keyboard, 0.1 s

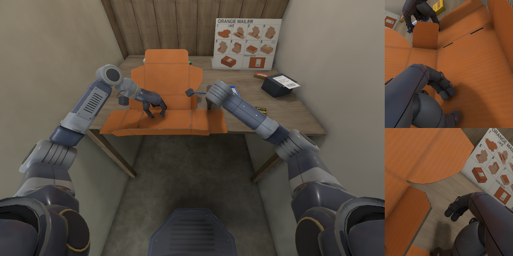R 87 419 527, 2 96 28, 9 -28 96, 56, tips 16 12 124, 23 83 125, 7 83 125, -10 40 66, -21 39 59. L -169 426 442, 0 100 1, -94 0 -35, 25, tips 15 -27 124, 23 -67 125, 6 -68 125, -9 -41 64, -21 -40 58. Base. Head 0 50. Camera 443, 0 77 64, 100 0 0

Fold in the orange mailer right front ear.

R> d3 r12 s3 z8 L> z3
